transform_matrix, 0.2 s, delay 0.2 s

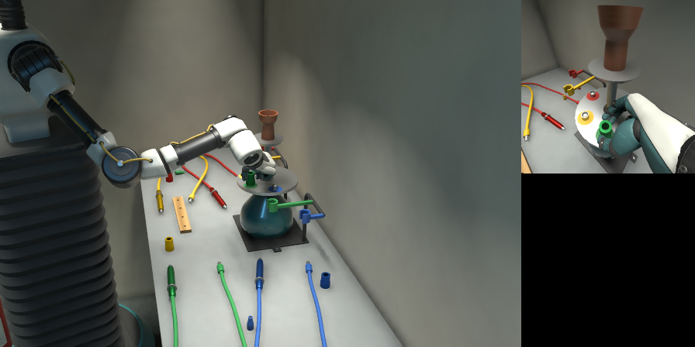R 529 -381 224, -7 54 -84, 99 11 -1, 28, tips 15 25 124, 24 68 125, 6 68 125, -10 40 66, -21 40 59. Base. Camera -152 -1603 922, 45 77 -44, 87 -50 1
matrix: -0.093 0.993 -0.068 0.529 0.834 0.115 0.540 -0.381 0.544 -0.007 -0.839 0.224; gripper: 0.028; thumb: 0.015 0.025 0.124; index: 0.024 0.068 0.125; middle: 0.006 0.068 0.125; ring: -0.010 0.040 0.066; little: -0.021 0.040 0.059
base: 0.000 0.000 0.000

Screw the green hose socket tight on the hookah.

matrix: -0.282 0.941 -0.188 0.530 0.788 0.339 0.514 -0.380 0.547 -0.004 -0.837 0.226; thumb: 0.015 0.026 0.124; index: 0.024 0.069 0.125; little: -0.021 0.039 0.059
